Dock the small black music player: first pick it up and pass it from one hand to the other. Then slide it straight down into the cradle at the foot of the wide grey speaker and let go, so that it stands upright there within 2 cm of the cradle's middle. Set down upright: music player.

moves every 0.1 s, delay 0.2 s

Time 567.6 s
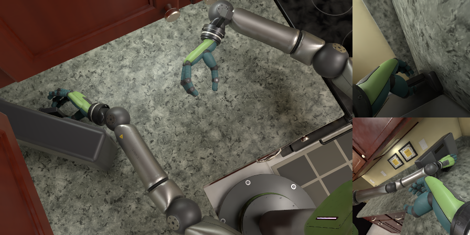C575 R520750331525527407404494472040t515519624i521574625m504574626r487575622l472577609e608746351 L409788324411536471529494405036t509476624i521425625m504424625r487402622l472400605e506760246

L517499498
L523498499
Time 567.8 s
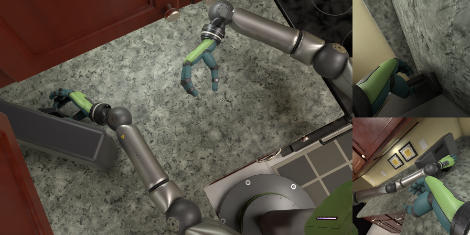C575 R520750331525527407404494472040t515519624i521574625m504574626r487575622l472577609e608746351 L411788324411536471529494405036t509476624i521425625m504424625r487402622l472400605e506762245

L528495502
L533491505
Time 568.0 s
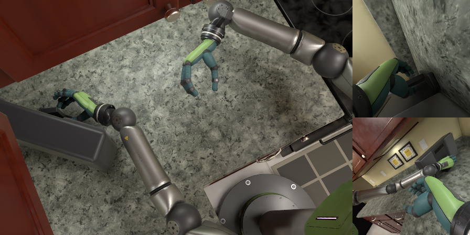C575 R520750331525527407404494472040t515519624i521574625m504574626r487575622l472577609e608746351 L415788323411536471529494405036t509476624i521425625m504424625r487402622l472400605e506765242

L537487506
L538486507
